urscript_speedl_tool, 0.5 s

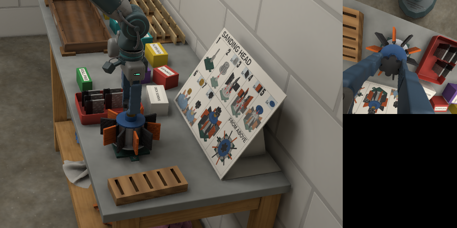R -53 848 1319, -1 100 -1, -34 1 94, 42. Camera 993, 5 55 83, 100 -8 0

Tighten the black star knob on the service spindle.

speedl(in_tool([-0.036, -0.023, 0.001, 0.01, 0.00, 2.16]), a=5)
rq_move(162)
